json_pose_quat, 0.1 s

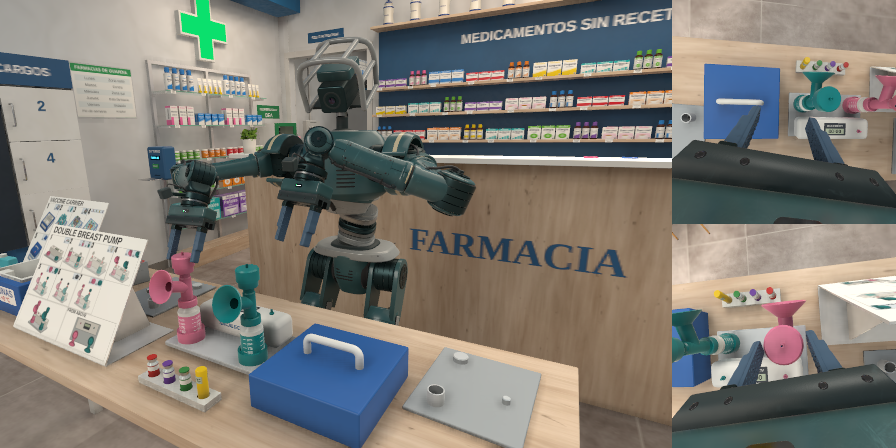R 548 -155 231, 44 7 -89, 15 -99 0, 60. L 509 144 302, 42 -8 -90, -18 -98 0, 64. Base. Camera 1165 629 522, -84 -49 -23, -50 87 -2
{"right": {"position": [0.548, -0.155, 0.231], "rotation": [0.019, -0.970, -0.071, -0.230], "gripper": 0.060}, "left": {"position": [0.509, 0.144, 0.302], "rotation": [0.022, 0.972, -0.087, 0.218], "gripper": 0.064}, "base": [0.000, 0.000, 0.000]}

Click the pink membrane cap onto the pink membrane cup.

{"right": {"position": [0.548, -0.154, 0.231], "gripper": 0.064}}
